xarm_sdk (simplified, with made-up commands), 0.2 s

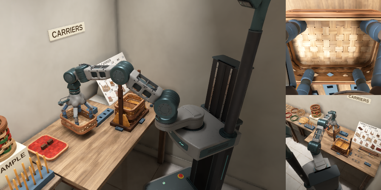R 604 -343 906, 0 0 -100, -29 -96 0, 122, tips 0 -71 158, 71 0 158, 0 70 159, -70 0 158. Base. Camera 739 766 1646, -39 -78 -49, -90 44 2
arm.set_servo_cartesian([604.1, -343.4, 906.2, 179.9, -0.3, -17.1])
arm.set_gripper_position(646)
arm.move_thumb(0.0, -70.9, 158.3)
arm.move_index(70.7, 0.0, 158.5)
arm.move_middle(0.0, 70.1, 158.6)
arm.move_ring(-70.0, 0.0, 158.3)
base.move(0.0, 0.0, 0.0)

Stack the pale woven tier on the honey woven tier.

arm.set_servo_cartesian([562.1, -357.7, 940.9, 179.9, -0.3, -30.6])
arm.set_gripper_position(812)
arm.move_thumb(0.0, -85.4, 155.3)
arm.move_index(86.1, 0.0, 155.4)
arm.move_middle(0.0, 87.6, 154.6)
arm.move_ring(-87.4, 0.0, 154.3)
base.move(0.2, 0.0, 0.0)
